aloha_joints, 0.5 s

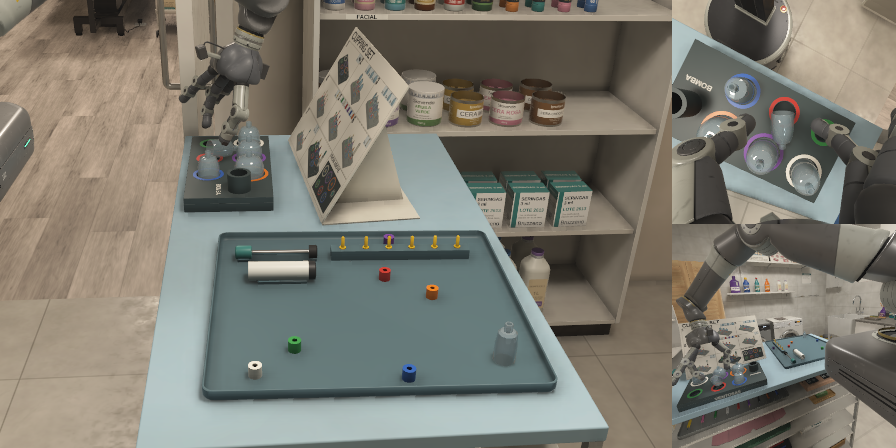R joints -48 58 -2 65 -17 94 -101, 435 476 101, -36 -15 -92, -44 90 2, 71, tips 0 -49 176, 30 125 157, 0 46 178, -30 125 157. Torso joints 836. Base. Camera 546 -1118 703, 8 88 -46, 100 -7 3
[-0.843, 1.009, -0.027, 1.129, -0.305, 1.644, -1.771, 0.47, 0.000, -0.049, 0.176, 0.030, 0.125, 0.157, 0.000, 0.046, 0.178, -0.030, 0.125, 0.157, 0.836, 0.000, 0.000, 0.000]

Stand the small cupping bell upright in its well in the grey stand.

[-0.805, 1.201, -0.022, 0.810, -0.458, 2.054, -1.943, 0.47, 0.000, -0.049, 0.176, 0.030, 0.124, 0.157, 0.000, 0.046, 0.178, -0.030, 0.124, 0.157, 0.836, 0.000, 0.000, 0.000]
